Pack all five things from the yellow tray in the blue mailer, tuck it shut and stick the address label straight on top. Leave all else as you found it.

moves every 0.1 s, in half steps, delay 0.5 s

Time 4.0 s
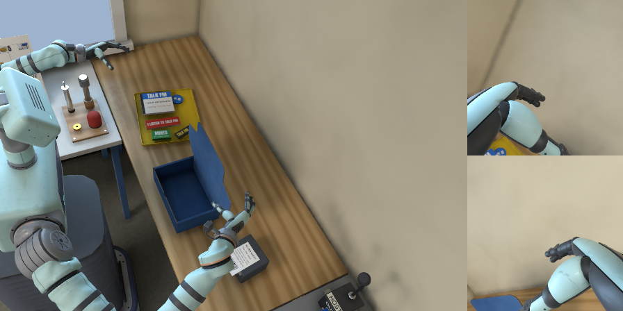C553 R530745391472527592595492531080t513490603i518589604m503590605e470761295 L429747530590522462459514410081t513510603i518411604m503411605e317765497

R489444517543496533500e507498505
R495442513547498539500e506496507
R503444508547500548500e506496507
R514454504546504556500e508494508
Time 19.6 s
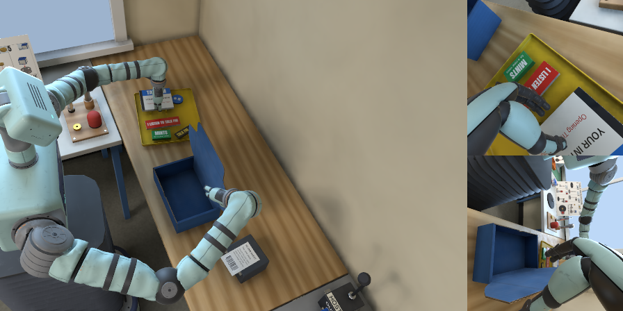C553 R525776409523588541412500548080t513490603i518589604m503590605e490758332 L456830560489589545478454586044t512489605i517432606m503433606e396770525

L497510501
L497504501
L498500499
L498498499
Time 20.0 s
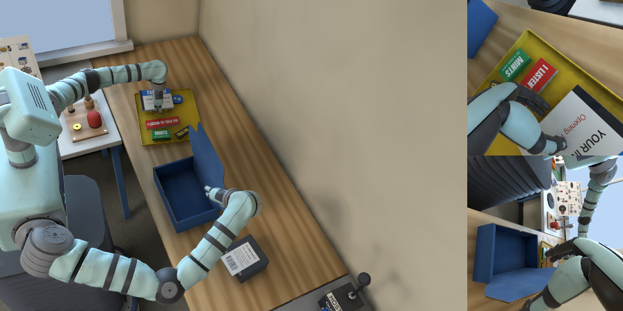C553 R525776409523588541412500548080t513490603i518589604m503590605e490758332 L456835560489589545478454586044t512489605i517432606m503433606e398772524

hold
hold
L497498497
L497500497
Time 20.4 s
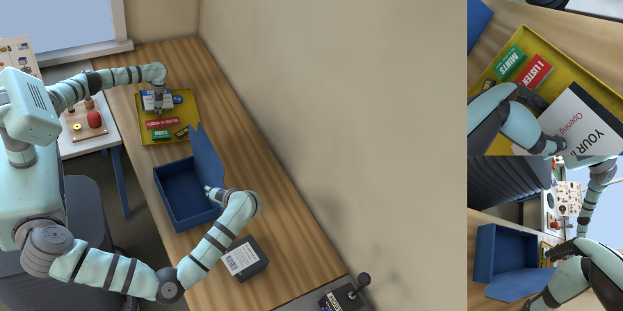C553 R525776409523588541412500548080t513490603i518589604m503590605e490758332 L456837561489588545479453586044t512489605i517432606m503433606e399773523

hold
L498500499
hold
L498500499i501499500
hold
Li501498500
L498500499502500501500
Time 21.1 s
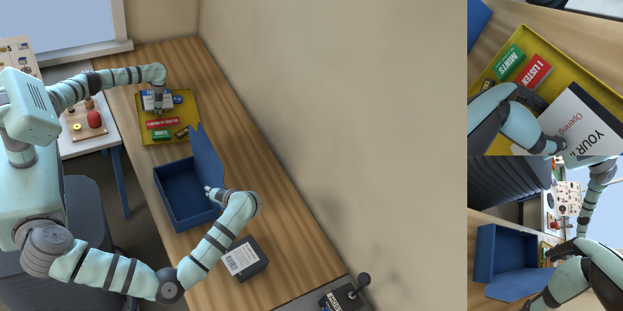C553 R525776409523588541412500548080t513490603i518589604m503590605e490758332 L456838561489588545478453586043t512489605i517433606m503433606e399773523

L497496503508500501500
L495492507516500504500i500497500
L494492508516500504500
L495494511514500504500t500497500i500502500m500503500
L498494506m500502500
L498492499t501491499i499506500m500503499
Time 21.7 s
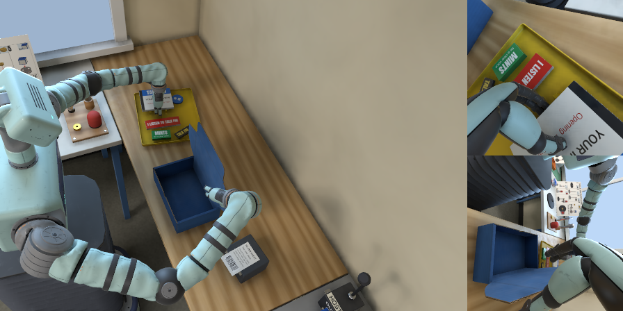C553 R525776409523588541412500548080t513490603i518589604m503590605e490758332 L456838561488588545478453586043t512489605i518434605m503433606e400773523

L497490497t501485498i499510499m500505499
L497488497t501486497i499510498m500506498
L499488497t501486497i500511498m500507499
L498488499t500494498i500505499m500504499
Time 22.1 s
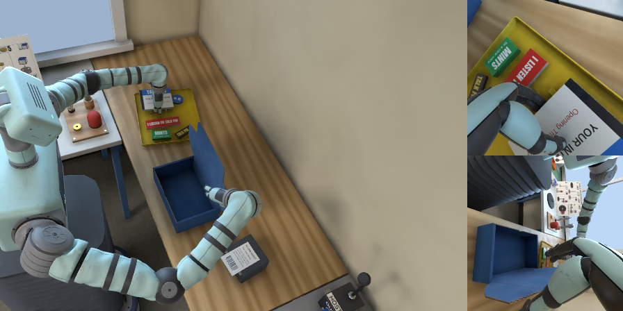C553 R525776409523588541412500548080t513490603i518589604m503590605e490758332 L455837564486583555480444580044t512489605i518431605m503433606e398773524

L498486499t500494498i500505499
L499484497t500494498i500505499m500501500
L499484497t501491498i500509498m500506500
L499486497t501491498i500509498
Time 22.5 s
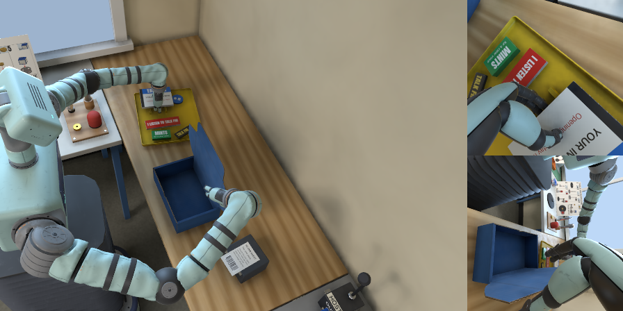C553 R525776409523588541412500548080t513490603i518589604m503590605e490758332 L455836564486582555480443580024t513476603i517440605m504438605e397772524

L499488497m500505499
L499490497t501489497i500509498m500505499
hold
Lt501488496i499509498
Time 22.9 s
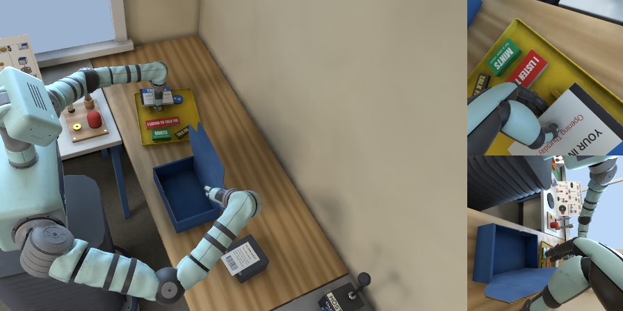C553 R525776409523588541412500548080t513490603i518589604m503590605e490758332 L455834564486582555480443580014t514470602i517444604m504442604e397771525

Lt501487496m500505499
Li499510497
Lm500506498
hold
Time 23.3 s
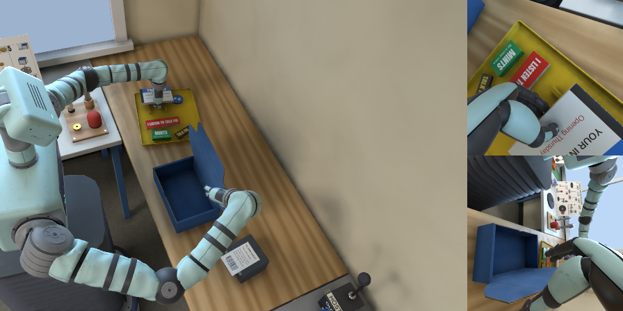C553 R525776409523588541412500548080t513490603i518589604m503590605e490758332 L455832564486582555480443580011t514470602i518447604m504446604e397771525

L497492497
L497476497
L499454497
L499436497t501485495i500510497
L499426497
L500416496
L500412489502498501500i500510497m501506499
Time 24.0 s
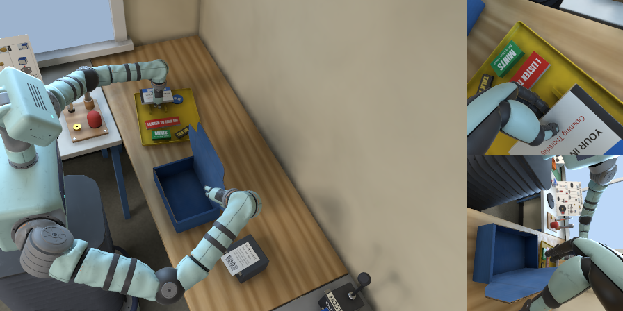C553 R525776409523588541412500548080t513490603i518589604m503590605e490758332 L455831564486582556480443579010t513470603i517448605m503447605e396770525

L506426470
L511448448502498501500t502486494m500506498
L516466431504496502500
L519476417504494502500
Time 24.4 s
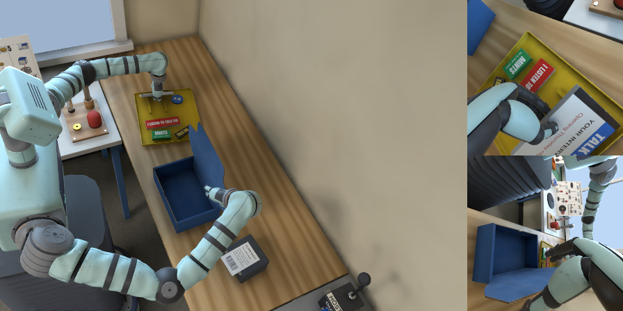C553 R525776409523588541412500548080t513490603i518589604m503590605e490758332 L455819564486582556480443580006t513468603i517450604m503449604e394765528

L521482407504494502500e519502497
L524488400503496503500
L526488396504496502500t501484494i499509497
L526488396504494502500
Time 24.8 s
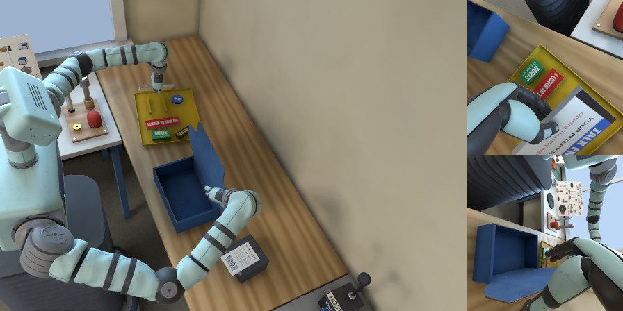C553 R525776409523588541412500548080t513490603i518589604m503590605e490758332 L456804558485581557479441578006t513468603i518451604m504450605e392757531

L525488393504494502500
L525488393504496502500
L524488395504496502500
L526486396504496502500e570502473
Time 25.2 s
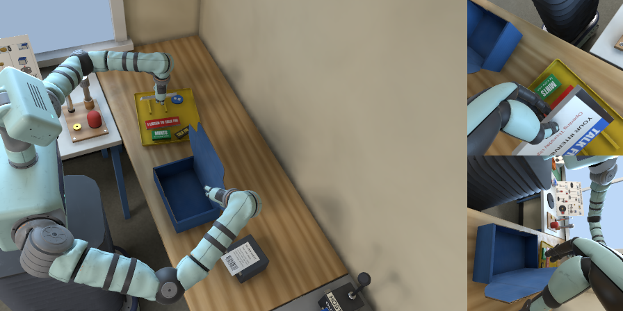C553 R525776409523588541412500548080t513490603i518589604m503590605e490758332 L461801539482579559478438575005t514468603i518451604m503450604e395756530

L526486396504496502500e572502467
L527490399504496502500e574496463
L529492399504496502500e577494456
L532494401504494502500e578496448
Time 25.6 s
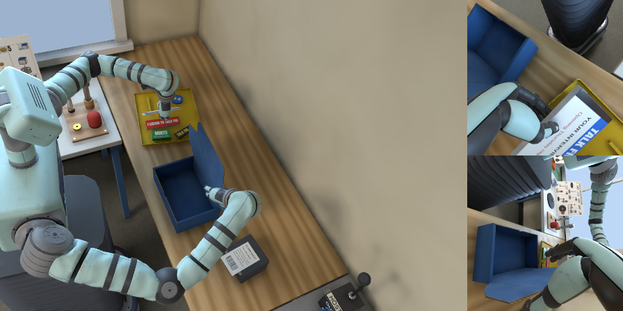C553 R525776409523588541412500548080t513490603i518589604m503590605e490758332 L467799516479576562476435572005t514468604i518450605m503450604e404755528

L538498403504494502500e577498439
L541502407504496502500e574502431
L545506408504496500500
L548510410504496500500
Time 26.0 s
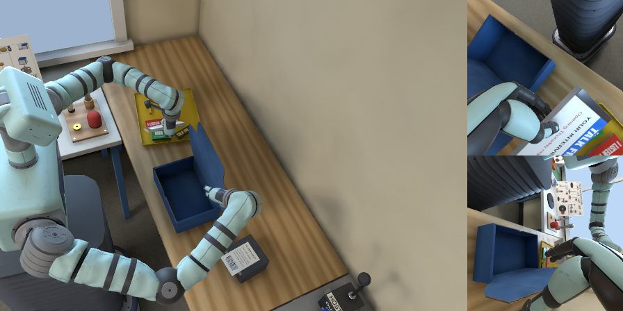C553 R525776409523588541412500548080t513490603i518589604m503590605e490758332 L473797493475573564475432569005t514468604i518450605m503450604e420754522

L547510411503496499500
L545508417503496499500
L534506438503498499500e535510426
L521504459
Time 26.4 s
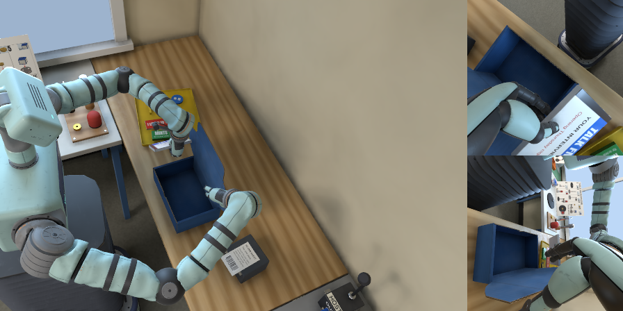C553 R525776409523588541412500548080t513490603i518589604m503590605e490758332 L481797472471570565473429565005t514468604i518450605m503450604e437753509

L508500482
L499498497
hold
L497498503500500500500
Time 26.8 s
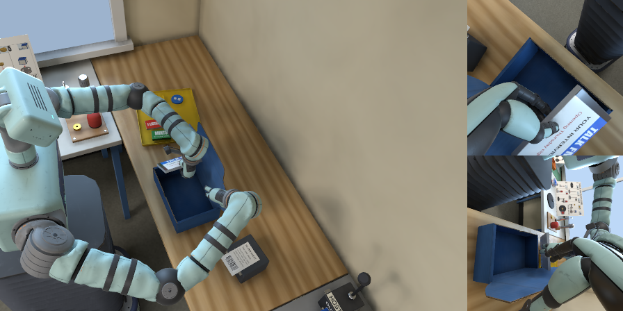C553 R525776409523588541412500548080t513490603i518589604m503590605e490758332 L492799452468567567472426561005t514468604i518450605m503450604e450752489

hold
L498498499
L500514500
L499532502498500499500
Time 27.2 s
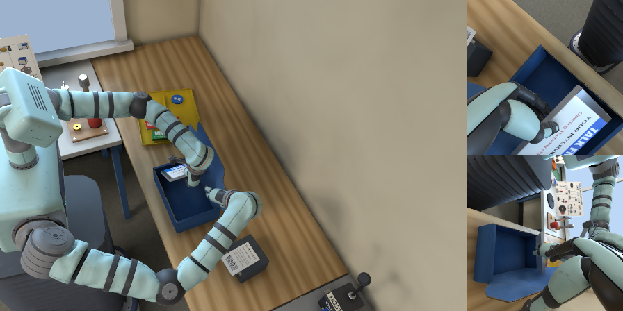C553 R525776409523588541412500548080t513490603i518589604m503590605e490758332 L496800447468567567471426561005t514468604i518450605m503450604e452753483

L499548502496500500500
L498562499
L498562499498502499500
L498554499
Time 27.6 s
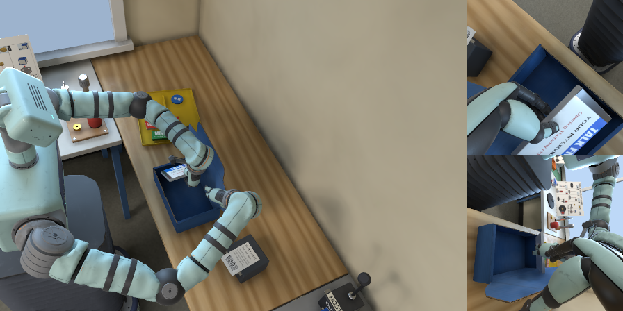C553 R525776409523588541412500548080t513490603i518589604m503590605e490758332 L496800447468567567471426561005t514468604i518450605m503450604e452754483

L497542501
L496530498t500486494i499508497
L500524494498500499500t500490496i499506498m501503499
L503524488496500498500t500493497i500504499m501502499
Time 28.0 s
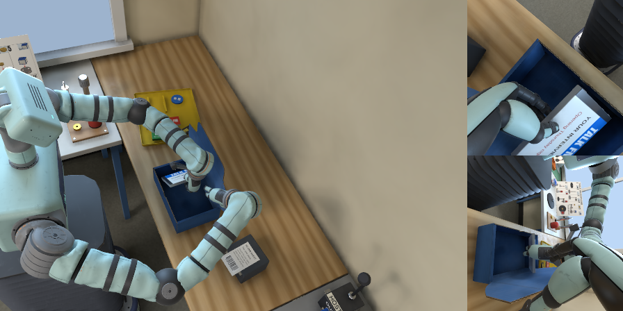C553 R525776409523588541412500548080t513490603i518589604m503590605e490758332 L496812447467568565472427562005t514468604i518450605m503450604e451761481

L504522484493500495500t500497499i500501500m500501500
L504522484492500494500t500501500i501500500m499500500
L504524486489500495500i500499499m499499499
L503524488489500495500i500501499m500500499
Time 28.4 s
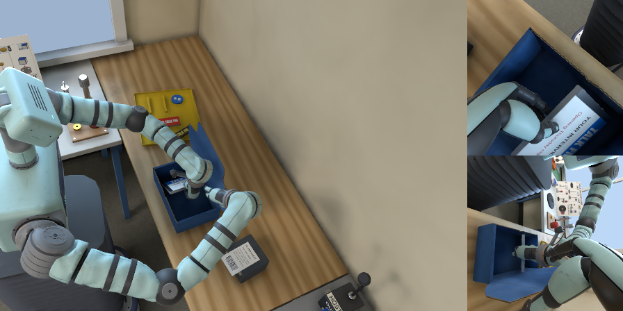C553 R525776409523588541412500548080t513490603i518589604m503590605e490758332 L496822446468569565472427563005t514468604i518450605m503450604e449767479

L501522492488500493500i500500499m500500499
L500520494488500493500t500503500i500498500m500498500
L500518496488500493500t500511500i500490500m500491500
L499518497488500493500t500508500i500495500m501495500
